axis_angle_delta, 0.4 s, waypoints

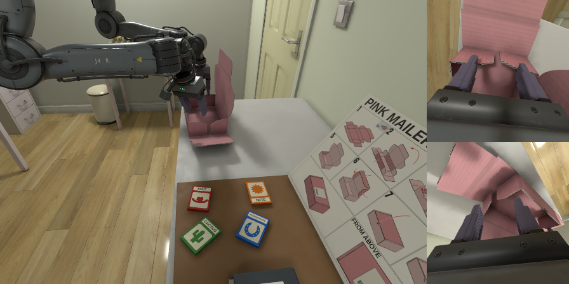R 335 -150 138, 25 22 -94, -80 60 -7, 54. L 382 121 78, 1 0 -100, 100 1 1, 67. Base. Camera 269 -838 495, 15 80 -58, 98 -18 0

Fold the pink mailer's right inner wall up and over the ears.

right position: 1.7 -4.1 -0.4; rotation: 0.42 -0.24 -0.88 17.7
left position: -0.1 0.0 -0.5; rotation: 0.15 0.99 0.08 0.6; gripper: 6.7
base: 0.0 0.0 0.0
